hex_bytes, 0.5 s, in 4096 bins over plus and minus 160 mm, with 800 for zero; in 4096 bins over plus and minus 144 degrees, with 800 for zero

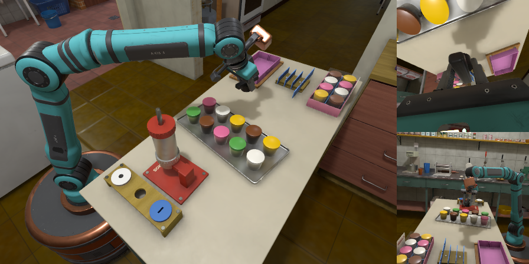R 157 475 676, 38 88 28, -59 -1 81, 36. Base. Camera 642, -3 73 69, 100 4 0

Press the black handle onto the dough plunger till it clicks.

B0D6F625388A8018F9FFF800800800
